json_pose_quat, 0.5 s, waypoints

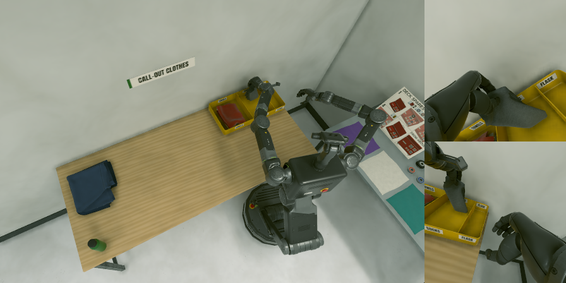R 590 -189 213, 13 32 -94, 98 9 17, 44, tips 15 17 124, 21 76 125, 4 76 126, -13 76 121, -27 78 109. L 791 94 190, 33 8 -94, -92 -20 -34, 1, tips 15 -44 122, 16 -61 125, 4 -58 126, -13 -53 122, -28 -54 110. Base. Camera -393 736 1736, 45 -13 -88, -22 -98 4
{"right": {"position": [0.590, -0.189, 0.213], "rotation": [0.058, -0.654, -0.735, -0.168], "gripper": 0.044, "thumb": [0.015, 0.017, 0.124], "index": [0.021, 0.076, 0.125], "middle": [0.004, 0.076, 0.126], "ring": [-0.013, 0.076, 0.121], "little": [-0.027, 0.078, 0.109]}, "left": {"position": [0.791, 0.094, 0.190], "rotation": [0.138, -0.768, 0.617, -0.107], "gripper": 0.001, "thumb": [0.015, -0.044, 0.122], "index": [0.016, -0.061, 0.125], "middle": [0.004, -0.058, 0.126], "ring": [-0.013, -0.053, 0.122], "little": [-0.028, -0.054, 0.110]}, "base": [0.000, 0.000, 0.000]}

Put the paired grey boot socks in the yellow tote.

{"right": {"index": [0.021, 0.075, 0.125], "little": [-0.027, 0.079, 0.109]}, "left": {"position": [0.700, 0.072, 0.089], "rotation": [0.066, -0.789, 0.609, -0.051], "gripper": 0.000, "thumb": [0.020, -0.075, 0.104], "index": [0.020, -0.037, 0.115], "middle": [0.004, -0.047, 0.120]}, "base": [0.000, 0.000, -0.001]}
